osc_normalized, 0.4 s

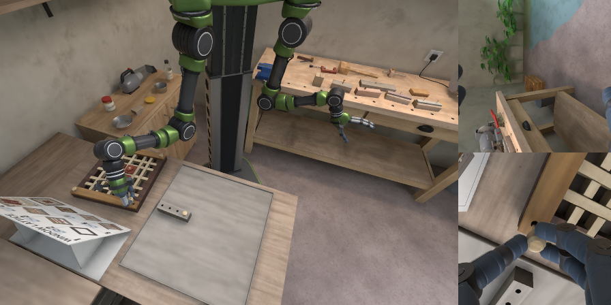R 380 -601 92, -3 1 -100, -100 6 3, 7, tips 0 -14 144, 12 9 145, -12 12 146. L 402 520 149, 66 62 -42, -31 -28 -91, 126, tips 0 75 145, 12 -74 147, -12 -74 147. Base. Camera 915 -400 882, -61 25 -75, 34 94 4

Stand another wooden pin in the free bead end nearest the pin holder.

[-0.002, 0.004, -0.003, 0.000, 0.000, 0.000, 1.00, 0.000, 0.000, 0.000, 0.000, 0.000, 0.000, 0.000, -0.006, -0.001, 0.000, 0.000, 0.000, 0.000, 0.000, 0.000, -1.00, 0.000, 0.000, 0.000, 0.000, 0.000, 0.000, 0.000, 0.000, 0.000, 0.000, 0.000, 0.000]
